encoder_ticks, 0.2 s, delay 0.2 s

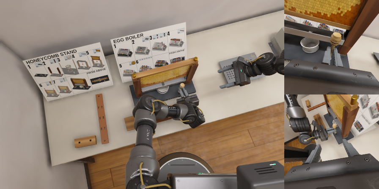R joints 84 38 -93 94 -46 19 60, 559 -108 287, 0 70 -72, 100 0 0, 70. L joints 61 3 -119 82 -22 -96 147, 577 61 101, 91 24 -34, 26 -97 0, 9. Torso joints 854. Base. Camera 146 231 1284, 32 4 -95, 0 -100 -5
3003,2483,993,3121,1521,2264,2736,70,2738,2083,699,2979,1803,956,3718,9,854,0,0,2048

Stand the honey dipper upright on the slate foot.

3003,2482,993,3119,1521,2265,2736,70,2737,2081,696,2973,1806,960,3718,0,854,0,0,2048
